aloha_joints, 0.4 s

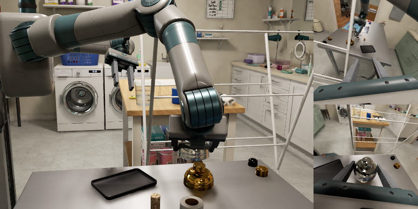R joints 108 34 124 77 74 104 12, 480 -593 122, 30 74 -61, 93 -37 1, 84. L joints 84 18 -85 128 73 -41 40, 378 -199 232, -12 -82 -55, -94 -8 33, 50. Torso joints 731. Camera 133 -1308 418, 31 92 -22, 95 -32 1
[1.464, 0.319, -1.484, 2.236, 1.274, -0.714, 0.704, 0.39, 1.882, 0.590, 2.165, 1.351, 1.283, 1.817, 0.216, 0.66, 0.731]

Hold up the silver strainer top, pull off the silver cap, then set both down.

[1.225, 0.249, -1.560, 2.122, 1.074, -0.436, 0.395, 0.39, 2.015, 0.534, 2.108, 1.824, 1.224, 1.682, -0.058, 0.58, 0.730]
